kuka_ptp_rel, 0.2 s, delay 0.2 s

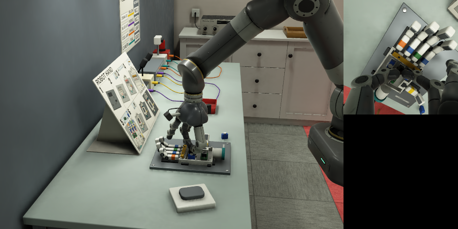R joints -30 33 -48 114 18 56 12, 540 -80 39, 0 1 -100, 44 -90 0, 3, tips 0 -14 158, 30 116 164, 0 12 160, -30 117 163. Torso joints 656. Camera 578 1099 643, 2 -93 -38, -100 -3 0

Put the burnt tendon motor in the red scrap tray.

PTP_REL {A1 -0.28, A2 -0.43, A3 -0.33, A4 -0.05, A5 -0.57, A6 0.43, A7 0.18}
GRIP(0.0)
SET_index({index_x 0.0, index_y 1.5, index_z -1.1})
SET_ring({ring_x 0.0, ring_y -1.1, ring_z 1.4})
